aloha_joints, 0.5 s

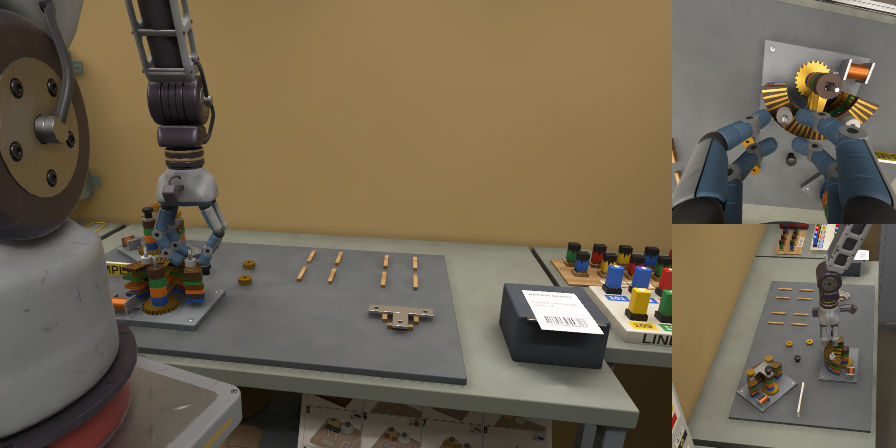R joints -25 36 120 1 24 -90, 658 197 99, -1 0 -100, -42 91 0, 27, tips 18 -22 146, 18 21 146, -18 16 145, -18 -16 145. Torso joints 498. Base. Camera 84 -312 388, 87 38 -31, 40 -92 1
[-0.434, 0.626, 2.101, 0.010, 0.422, -1.577, 0.21, 0.018, -0.022, 0.146, 0.018, 0.021, 0.146, -0.018, 0.016, 0.145, -0.018, -0.016, 0.145, 0.498, 0.000, 0.000, 0.000]

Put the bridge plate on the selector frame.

[-0.387, 0.542, 2.103, 0.000, 0.504, -1.611, 0.42, 0.018, -0.035, 0.147, 0.018, 0.036, 0.146, -0.018, 0.034, 0.146, -0.018, -0.034, 0.146, 0.498, 0.000, 0.000, 0.000]
